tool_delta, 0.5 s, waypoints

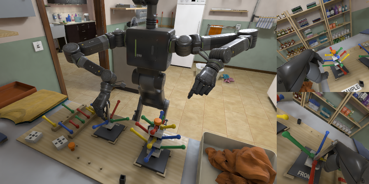R -169 537 637, 10 99 -7, -46 -2 -89, 0, tips 15 36 123, 16 58 125, 7 44 67, -10 40 60, -20 38 54. L 234 333 556, -42 91 -8, 40 26 88, 18, tips 15 -24 124, 15 -69 125, 7 -43 74, -10 -40 66, -21 -39 59. Base. Camera 644, 1 50 86, 100 -2 0

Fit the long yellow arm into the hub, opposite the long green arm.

R500499500500500500504t500496500i499503501m500500500r500500500l499500500 L510516527480513543503t500502500i500497500m500500500r500500500l500500500 B500500500
